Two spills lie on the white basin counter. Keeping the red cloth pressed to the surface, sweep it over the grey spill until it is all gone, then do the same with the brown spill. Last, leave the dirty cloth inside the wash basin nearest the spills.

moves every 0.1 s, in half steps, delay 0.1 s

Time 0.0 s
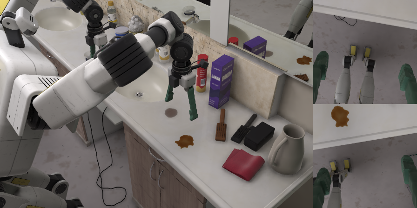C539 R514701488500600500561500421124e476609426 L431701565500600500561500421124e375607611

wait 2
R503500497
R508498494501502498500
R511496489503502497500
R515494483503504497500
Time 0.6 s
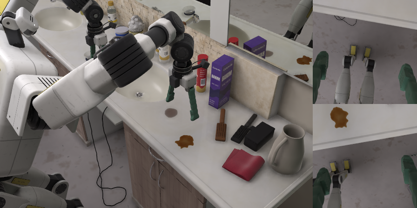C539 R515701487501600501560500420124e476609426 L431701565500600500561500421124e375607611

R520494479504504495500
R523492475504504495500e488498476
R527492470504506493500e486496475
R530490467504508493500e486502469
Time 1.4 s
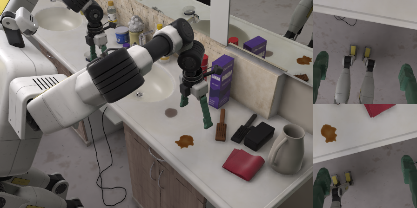C539 R527698475510599508553501415124e471610413 L431701565500600500561500421124e375607611

R538498446507510490500e482516453
R536500444507510490500e482520453
R535504441507510490500e482524453
R534508439507510490500e482528451
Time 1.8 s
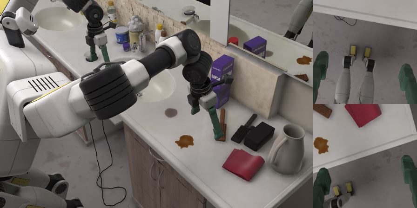C539 R536697461519597513546503411124e468614402 L431701565500600500561500421124e375607611

R534510439507510490500e484532452
R533516443508512492500e486534454
R530524444508510492500e487538457
R530530446507508491500e487542459
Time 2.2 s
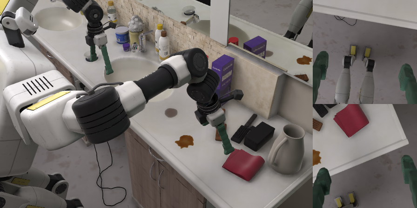C539 R543700448526595518539507408124e464622392 L431701564500600500561500421124e375607611

R529534450507508491500e490548462
R527538456506508493500e491550464
R523542463506508493500e495552467
R523546469506506493500
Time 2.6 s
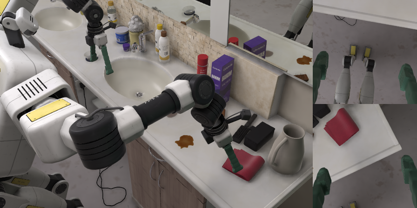C539 R550708437533592522534510407124e462632383 L431701564500600500561500421124e375607611

R523550475506504493500
R521554483505504495500e503558480
R521554493505504495500e508560486
R520554502504502495500e509558490
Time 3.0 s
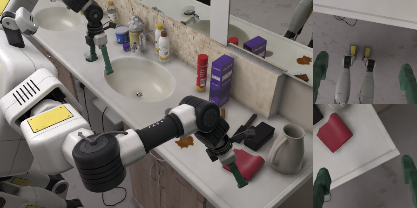C539 R554720432537589525532514406124e462644377 L431701564500600500561500421124e375607611

R519554507504500495500e510554494
R518552516503498497500e513550499
R519552522501498496500e517550505
R520550526501498496500e519550507
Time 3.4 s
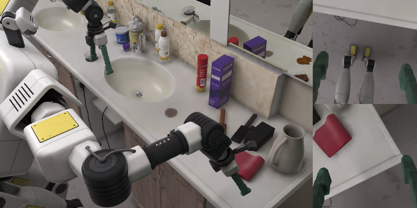C539 R559732434539588528533515407124e464657376 L431701564500600500561500421124e375607611

R518544532501496496500e520540512
R517540536499494496500e523536515
R516538538499494496500
R517532542500494494500
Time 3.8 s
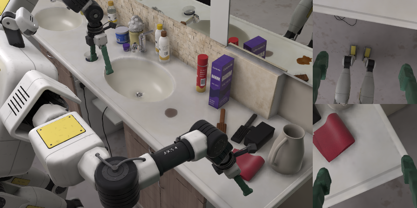C539 R563742442540586530537514408124e469667379 L431701564500600500561500421124e375607611

R517528544498494493500
R515526542497494495500e523526521
R515522542497494495500e521514520
R517516544498494493500e523510523
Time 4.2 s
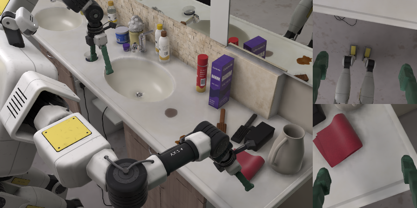C539 R566747450542585531541512410124e474674384 L431701564500600500561500421124e375607611

R513514543497494495500
R513510537497494495500
R512510532495494495500
R510508530497494495500e515508519
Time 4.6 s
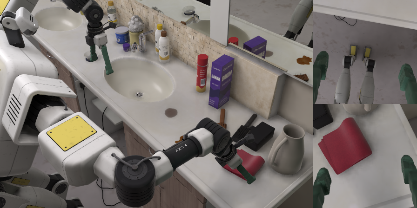C539 R569750459544584531546509412124e478677389 L431701565500600500561500421124e375607611

R509504527497496495500e511502513
R508500525497496495500e511502513
R507502521e511500513
R506500516499498498500
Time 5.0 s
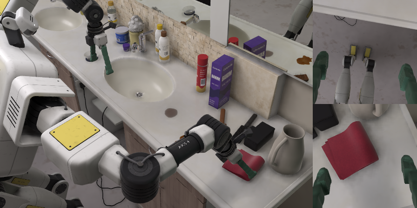C539 R571751466546583530550504413124e481678392 L431701565500600500561500421124e375607611

R503500511499498498500
R502500507
hold
R500500500
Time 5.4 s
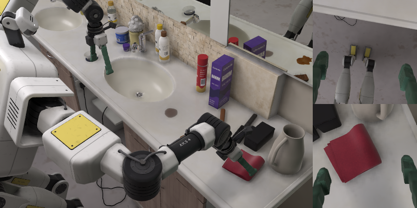C539 R572752468546583530551503414124e483678394 L431701564500600500561500421124e375607611

hold
hold
R513512506499494504460
R527526514498490508460
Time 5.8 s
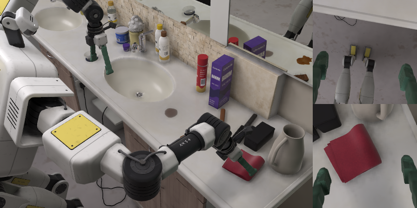C539 R572752468546583530551503414124e483679394 L431701564500600500561500421124e375607611

R542540522499486510460
R549546526499484512464e544516579
R545548525497486512500e544510587
R541548524497488510500e541504592
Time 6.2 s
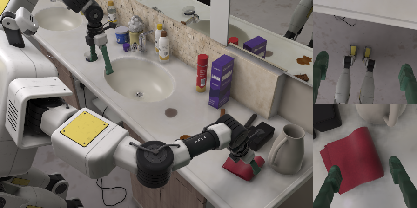C539 R580760472536587534559507420085e490682407 L431701564500600500561500421124e375607611

R532550519498492506500e532504579
R525546515497496503500e520512568
R516542509498498501500
R509534505
